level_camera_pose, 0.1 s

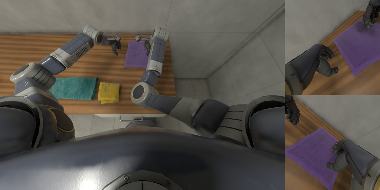R 32 548 543, -12 99 -1, -11 -1 99, 41, tips 15 19 124, 21 75 126, 4 75 125, -12 75 122, -28 78 109. L -172 548 545, 12 99 -2, -18 0 -98, 41, tips 15 -19 124, 21 -75 125, 4 -75 125, -12 -75 121, -28 -78 109. Base. Head 0 69. Camera 1445, 0 93 36, 100 0 0
R508637386488599499489499599041t500500500i500500500m500500500r500500500l500500500 L457637386512599498482500402041t500500500i500500500m500500500r500500500l500500500 B500500500 E500500

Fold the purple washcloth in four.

R514638390489599500491499600041 L462638391511599499483501402041 E500499
